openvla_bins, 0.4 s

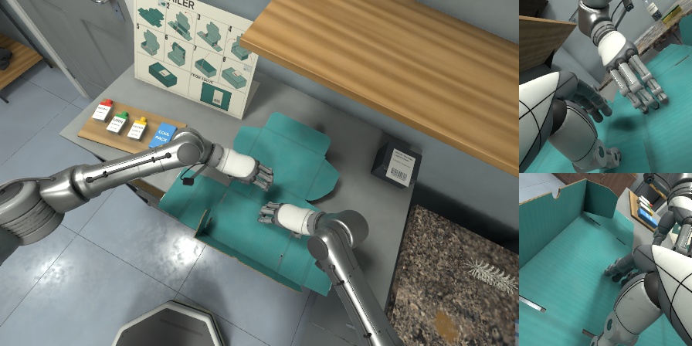R 62 162 730, -13 37 92, -87 -49 8, 104, tips 9 -10 133, 25 113 135, 7 112 135, -11 113 132. L -11 33 733, 38 38 84, -89 -12 45, 47, tips 14 -20 133, 25 -83 135, 6 -83 135, -11 -84 131. Base. Camera 738, 12 -39 -91

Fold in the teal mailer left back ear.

128 128 128 128 128 128 255 128 128 128 128 128 128 127 129 128 128 128 128 90 102 81 127 129 127 121 128 130 129 128 128 128 128 128 128 128 128 128 128 128 128
